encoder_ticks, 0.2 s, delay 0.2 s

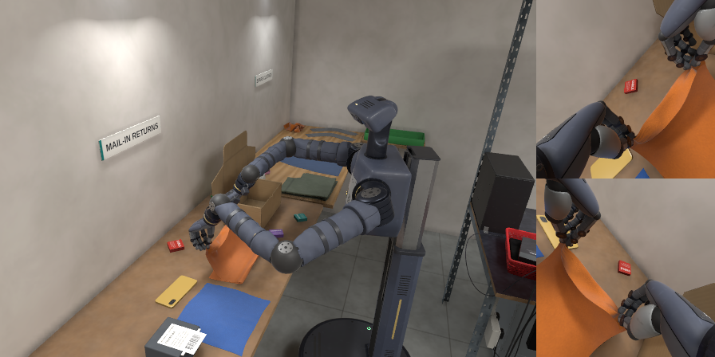R joints 87 23 -93 92 58 -72 68, 595 -27 926, -9 -1 -100, 99 12 -9, 0, tips 16 43 122, 22 56 125, 4 55 124, -12 51 122, -27 53 110. L joints 70 37 -66 85 64 -69 15, 639 163 926, -8 4 -100, -88 47 9, 0, tips 14 -41 124, 22 -49 125, 5 -48 126, -13 -47 121, -28 -49 110. Torso joints 670. Base. Camera 293 1336 1742, 10 -91 -41, -99 -12 3
3039,2308,988,3093,2704,1228,2821,0,16,43,122,22,56,125,4,55,124,-12,51,122,-27,53,110,2840,2471,1302,3012,2779,1264,2224,0,14,-41,124,22,-49,125,5,-48,126,-13,-47,121,-28,-49,110,670,0,0,2048

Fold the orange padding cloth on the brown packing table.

3047,2308,997,3095,2716,1217,2819,0,19,66,111,20,40,118,4,48,121,-12,51,122,-27,53,110,2848,2473,1307,3018,2785,1252,2226,0,19,-71,109,19,-31,116,5,-38,121,-13,-47,122,-28,-49,110,670,0,0,2048
